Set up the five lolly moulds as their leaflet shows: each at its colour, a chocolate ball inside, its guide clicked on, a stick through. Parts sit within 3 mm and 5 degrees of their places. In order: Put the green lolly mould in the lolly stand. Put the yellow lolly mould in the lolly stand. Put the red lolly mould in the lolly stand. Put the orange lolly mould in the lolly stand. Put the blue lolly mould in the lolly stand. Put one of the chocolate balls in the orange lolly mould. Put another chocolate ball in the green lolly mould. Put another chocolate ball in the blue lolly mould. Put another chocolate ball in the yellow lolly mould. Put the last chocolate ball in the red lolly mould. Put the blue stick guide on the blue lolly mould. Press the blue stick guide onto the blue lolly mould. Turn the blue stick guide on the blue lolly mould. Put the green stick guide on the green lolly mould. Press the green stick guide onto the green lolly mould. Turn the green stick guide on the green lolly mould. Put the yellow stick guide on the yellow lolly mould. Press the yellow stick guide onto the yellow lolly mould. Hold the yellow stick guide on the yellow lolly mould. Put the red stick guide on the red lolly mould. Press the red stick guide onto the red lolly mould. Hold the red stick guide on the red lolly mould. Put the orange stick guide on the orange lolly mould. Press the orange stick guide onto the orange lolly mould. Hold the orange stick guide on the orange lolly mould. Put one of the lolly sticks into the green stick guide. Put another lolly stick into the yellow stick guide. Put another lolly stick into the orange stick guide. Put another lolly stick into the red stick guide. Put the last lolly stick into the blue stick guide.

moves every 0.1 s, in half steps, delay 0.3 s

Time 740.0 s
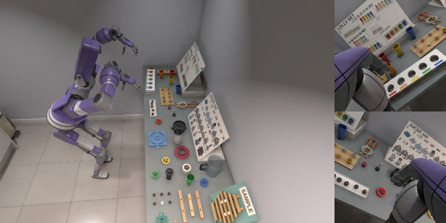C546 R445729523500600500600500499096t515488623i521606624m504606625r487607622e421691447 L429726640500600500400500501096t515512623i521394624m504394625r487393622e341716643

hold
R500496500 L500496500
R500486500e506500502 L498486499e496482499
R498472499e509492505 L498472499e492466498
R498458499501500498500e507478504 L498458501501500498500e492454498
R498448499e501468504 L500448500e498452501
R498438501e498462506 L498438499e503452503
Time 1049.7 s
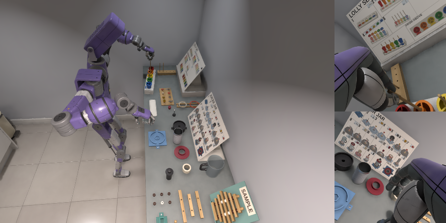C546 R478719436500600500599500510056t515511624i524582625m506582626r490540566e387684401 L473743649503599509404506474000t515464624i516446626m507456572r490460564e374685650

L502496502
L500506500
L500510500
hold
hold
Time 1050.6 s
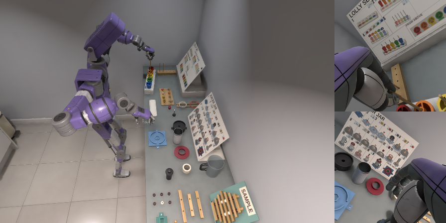C546 R478719436500600500599500510056t515511624i524582625m506582626r490540566e387684401 L474743649503599509404506474000t515464624i516446626m507456572r490460564e375685650

L500506500
L500504500
hold
hold
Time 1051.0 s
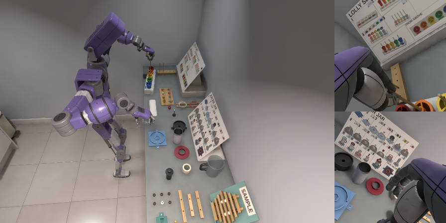C546 R478719436500600500599500510056t515511624i524582625m506582626r490540566e387684401 L474744649503599509404506474000t515464624i516446626m507456572r490460564e375685650

hold
L500516500
L500536500
L500552500
L500560500
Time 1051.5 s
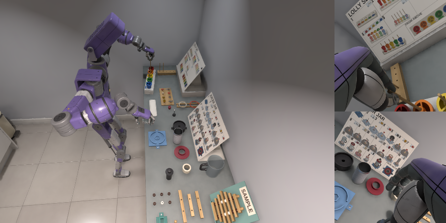C546 R478719436500600500599500510056t515511624i524582625m506582626r490540566e387684401 L474745649503599509404506474000t515464624i516446626m507456572r490460564e375685650

L500562498
L498558500
L498542500
L500526500
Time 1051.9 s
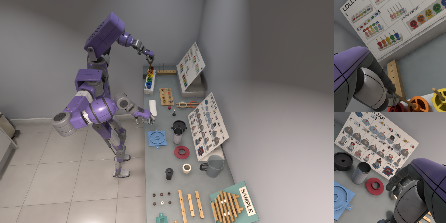C546 R478719436500600500599500510056t515511624i524582625m506582626r490540566e387684401 L474754649503599509404506474000t515464624i516446626m507456572r490460564e377686650

L500512500
hold
hold
hold
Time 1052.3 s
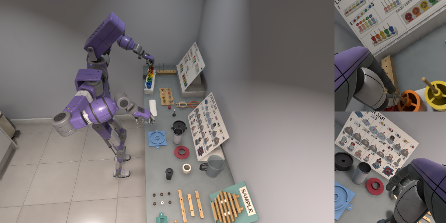C546 R478719436500600500599500510056t515511624i524582625m506582626r490540566e387684401 L473763649503599509404506474000t515464624i516446626m507456572r490460564e380687651

Lt500499500i500501500
Lt500499500i500501500
Lt500501500i500499500
Lt500502500i500498500
Lt500503500i500497500
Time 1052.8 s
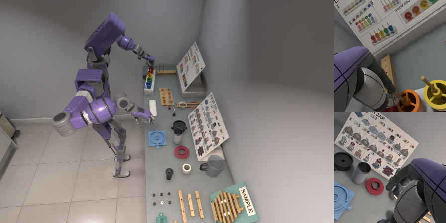C546 R478719436500600500599500510056t515511624i524582625m506582626r490540566e387684401 L473763649503599509404506474000t515464624i516446626m507456572r490460564e380687651

Lt500504500i499495500
Lt500504500i499494500m500500501r500500501
Lt500502500m500500502r500500502
hold
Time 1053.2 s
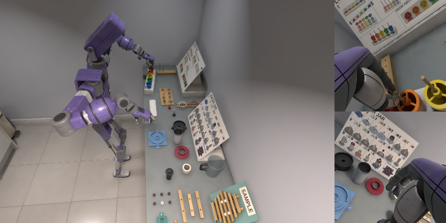C546 R478719436500600500599500510056t515511624i524582625m506582626r490540566e387684401 L473763649503599509404506474001t515466624i516444626m507456572r490460564e380687651

hold
Lr500500501
hold
L500484500
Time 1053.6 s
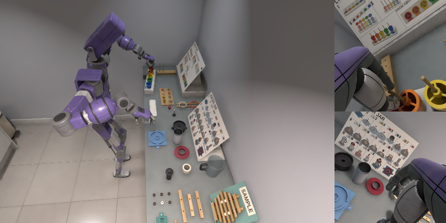C546 R478719436500600500599500510056t515511624i524582625m506582626r490540566e387684401 L473763649503599509404506474007t515470624i515438626m507456574r490460565e380687651

L500456500
L500434500
L500426498
L500442500
L500470500
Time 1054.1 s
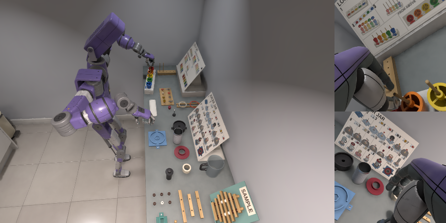C546 R478719436500600500599500510056t515511624i524582625m506582626r490540566e387684401 L473758649503599510404506474007t515470624i515438626m507456574r490460566e379687651

hold
hold
L515504514500494498500
L531508528498484498500
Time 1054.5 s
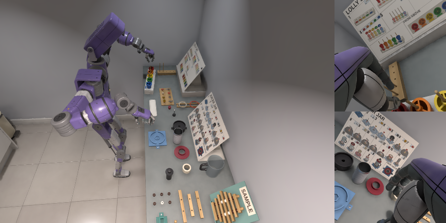C546 R478719436500600500599500510056t515511624i524582625m506582626r490540566e387684401 L473748649503599509404506474007t515470624i515438626m507456574r490460566e376685650

L547512544498476498500
L556514553496472498500
L562516559496470496500
L565516562497468494500
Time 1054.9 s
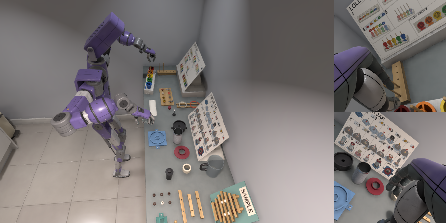C546 R478719436500600500599500510056t515511624i524582625m506582626r490540566e387684401 L477749653504600509406506467007t515470624i515438626m507456574r490460566e378686651

L565516564498468496500
L562518559498468496500
L553524550498472496500
L540532539498476496500e555516492
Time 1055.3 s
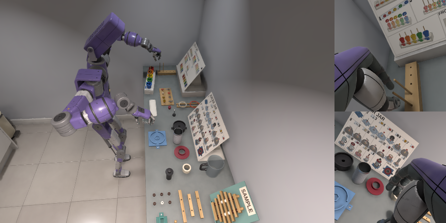C546 R478719436500600500599500510056t515511624i524582625m506582626r490540566e387684401 L490752665505600507415508447007t515470624i515438626m507456574r490460566e391691652

L525534525500482496500
L513530512500486496500
L504522504
hold
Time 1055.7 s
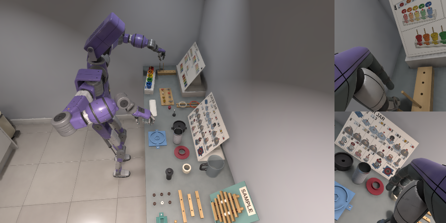C546 R478719436500600500599500510056t515511624i524582625m506582626r490540566e387684401 L500758674505600506427508433007t515470624i515438626m507456574r490460566e404696650

L500500500
hold
L502500500
L510502501
L516506502
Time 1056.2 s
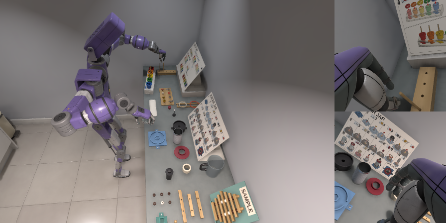C546 R478719436500600500599500510056t515511624i524582625m506582626r490540566e387684401 L501761675506600506430509429007t515470624i515438626m507456574r490460566e407697650

L514512502
L506520501
L500530502
L498536500
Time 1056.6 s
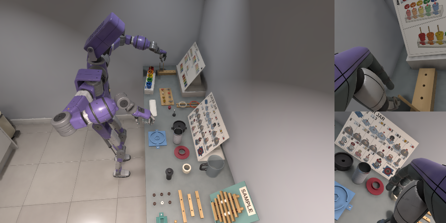C546 R478719436500600500599500510056t515511624i524582625m506582626r490540566e387684401 L503762675507600506430509429007t515470624i515438626m507456574r490460566e409698649

L500530500
L500522500
L500512500
hold
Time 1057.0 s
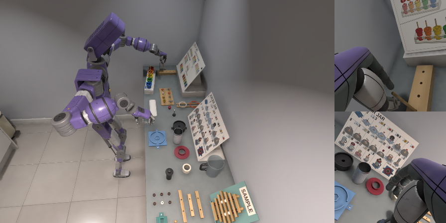C546 R478719436500600500599500510056t515511624i524582625m506582626r490540566e387684401 L503768675506600506430509429007t515470624i515438626m507456574r490460566e411700649

L500500500
hold
Lt500497500i500504500
Lt500495500i501506500
Lt500495500i501507500
Lt500495500i501507500
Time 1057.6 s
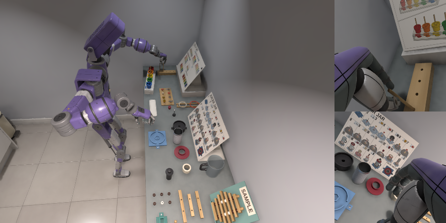C546 R478719436500600500599500510056t515511624i524582625m506582626r490540566e387684401 L504770675506600506430509429007t515470624i515438626m507456574r490460566e411701648

Lt500495500i501506499
Lt500498500i500503499
Lt500498499i500504499m500501499r500500499
L500496500m500501498r500500498
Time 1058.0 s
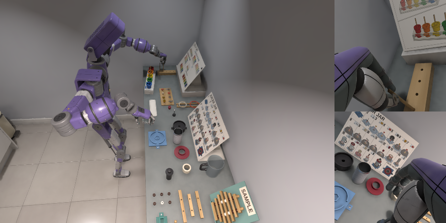C546 R478719436500600500599500510056t515511624i524582625m506582626r490540566e387684401 L504770675506600506430509429000t515464625i516445626m507456574r490460566e411701648

L500490500
L500484500i501503499
L500482500
L500488500
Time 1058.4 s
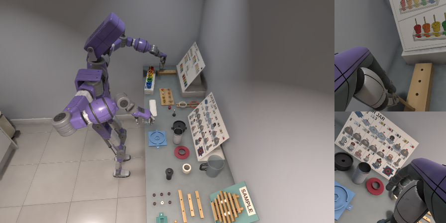C546 R478719436500600500599500510056t515511624i524582625m506582626r490540566e387684401 L504770675506600506430509429000t515464625i516447626m507457573r490460565e411701648

hold
hold
L500472500
L498444498500502502500
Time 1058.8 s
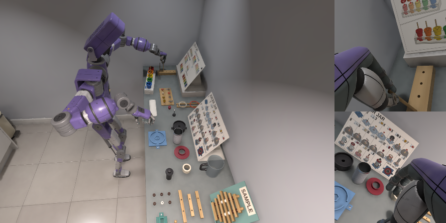C546 R478719436500600500599500510056t515511624i524582625m506582626r490540566e387684401 L504767675507600506430509429000t515465625i517447626m507457572r490460564e410700649

L492430483500516500500
L484440466500530500500
L469450456500538502500t502497499i500502499m500500499r500499499
L459456455498540502500
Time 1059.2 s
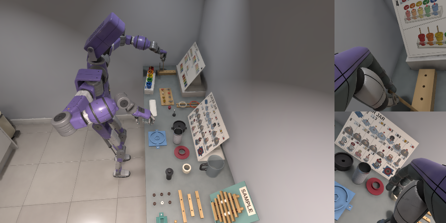C546 R478719436500600500599500510056t515511624i524582625m506582626r490540566e387684401 L503760675506600506429509430000t515465625i517447626m507457572r490460564e409698649

L448454464498540502500
L440452477498540500500
L435450488498542500500
L434450496498542502500
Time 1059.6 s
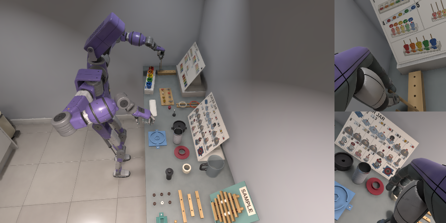C546 R478719436500600500599500510056t515511624i524582625m506582626r490540566e387684401 L497749666507600504413508451000t516464624i517446626m507457571r490459563e399693651

L434456500498540502500
L435466503498538502500
L451492504498532500500e462498494
L469514505498524500500
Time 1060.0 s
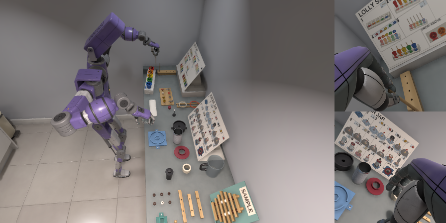C546 R478719436500600501599500510056t515511624i524582625m506582626r490540566e387684401 L483739664507600502403507478000t516464624i516446626m507457571r490459563e384687651

L488518503498514500500
L496512502t499498499
hold
hold
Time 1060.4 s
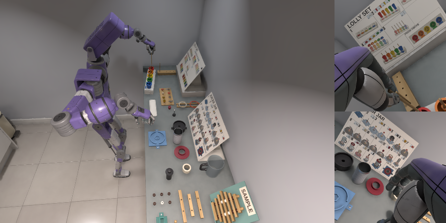C546 R478719436500600500599500510056t515511624i524582625m506582626r490540566e387684401 L475738665508600500400508498000t516464624i516446626m507457571r490459563e375686650

L498506500502500500500
L496514498504500500500
L496522498
L500520500
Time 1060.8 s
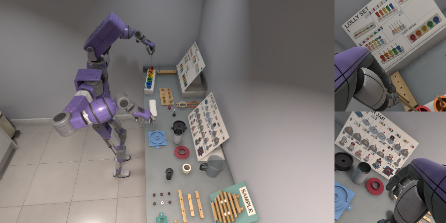C546 R478719436500600500599500510056t515511624i524582625m506582626r490540566e387684401 L474739665507600499400507499000t515464624i517446626m507457571r490459563e375686650

L500514502
hold
hold
hold
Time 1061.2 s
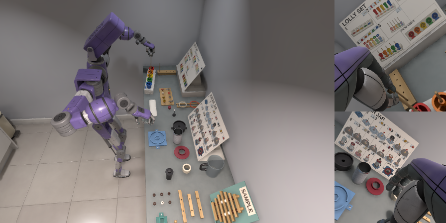C546 R478719436500600500599500510056t515511624i524582625m506582626r490540566e387684401 L474743665507600501400507499000t515464624i517446626m507457571r490459563e375686650

L500494500
L502490500
L502496500
L502506500
L500508500
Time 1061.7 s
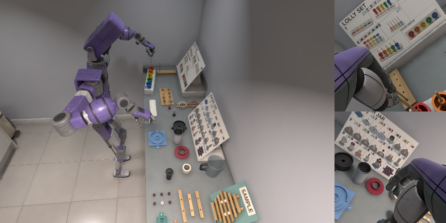C546 R478719436500600500599500510056t515511624i524582625m506582626r490540566e387684401 L474743665507600501400507499000t515464624i517446626m507457571r490459563e375686650

hold
hold
hold
L500504500
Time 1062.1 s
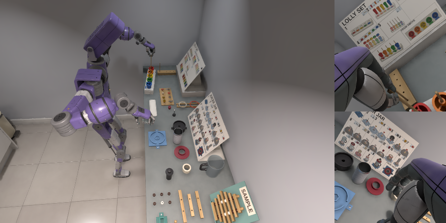C546 R478719436500600500599500510056t515511624i524582625m506582626r490540566e387684401 L474743665507600501400507499000t515464624i517446626m507457571r490459563e375686650

L500506500
L500508500
L500506500
L500504500
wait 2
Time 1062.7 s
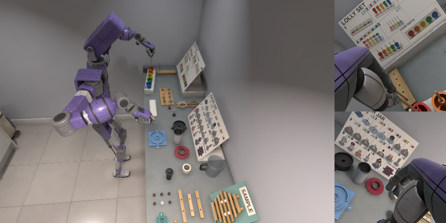C546 R478719436500600500599500510056t515511624i524582625m506582626r490540566e387684401 L474744665507600501400507499000t515464624i517446626m507457571r490459563e375686650

L502492500
L500480500
L500470500
L500468500
L500478500
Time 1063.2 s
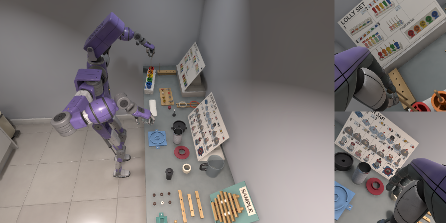C546 R478719436500600500599500510056t515511624i524582625m506582626r490540566e387684401 L474744665507600501400507499000t515464624i517446626m507457571r490459563e375686650

L500490500
hold
Lt501498500
L500502500
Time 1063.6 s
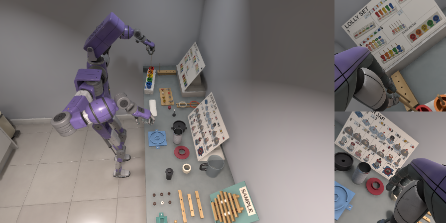C546 R478719436500600500599500510056t515511624i524582625m506582626r490540566e387684401 L474739665507600501400507499000t515464624i517446626m507457571r490459563e375686650

L500512498500500498500
L500522498
L500526500500500498500
L500522500
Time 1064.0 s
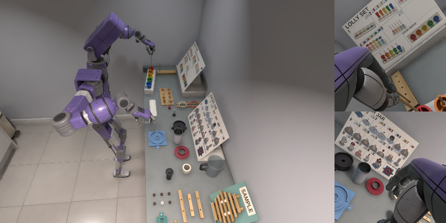C546 R478719436500600500599500510056t515511624i524582625m506582626r490540566e387684401 L474738665507600501400507499000t515464624i517446626m507457571r490459563e375686650

L500514500
hold
hold
hold
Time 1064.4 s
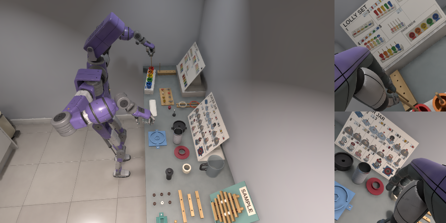C546 R478719436500600500599500510056t515511624i524582625m506582626r490540566e387684401 L474743665508600501400508499000t515464624i517446626m507457571r490459563e375686650

L502502500
L502506500
L500508500
L500506500
hold
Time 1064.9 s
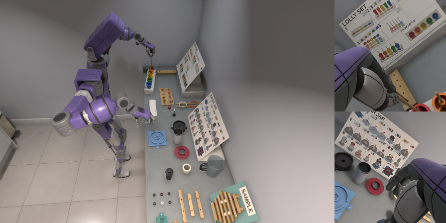C546 R478719436500600500599500510056t515511624i524582625m506582626r490540566e387684401 L474744665509600501400509499000t515464624i517446626m507457571r490459563e375686650

L500502500
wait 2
L500492500
L500480500
L500470500
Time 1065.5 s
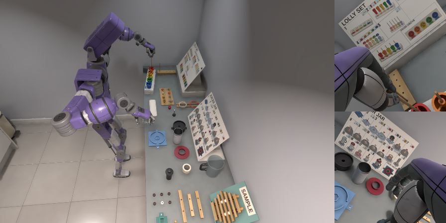C546 R478719436500600500599500510056t515511624i524582625m506582626r490540566e387684401 L474745665508600501400508499000t515464624i517446626m507457571r490459563e375686650

L500466500
L500478500
L500490500
hold
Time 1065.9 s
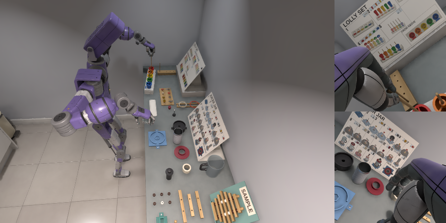C546 R478719436500600500599500510056t515511624i524582625m506582626r490540566e387684401 L474742665508600501400508499000t515464624i517446626m507457571r490459563e375686650

hold
L500512498
L500522498502500502500
L500528498
